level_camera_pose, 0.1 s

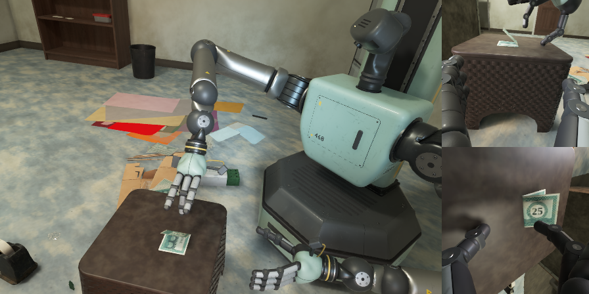R -50 526 550, -10 81 -57, -14 -58 -80, 60, tips 0 -45 146, 23 102 129, 0 33 146, -23 102 129. L 147 575 454, -98 1 19, 19 0 98, 126, tips 0 76 145, 23 -74 147, 0 -74 147, -23 -74 147. Camera 841, 4 51 86, 100 -8 0
R487632387490581443486442420060t500500500i500500500m500500500r500500500 L537644364402501519519500598126t500500500i500500500m500500500r500500500

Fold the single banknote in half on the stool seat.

R487627387492589455485454413059t500503500i500499500r500501500 L537644363
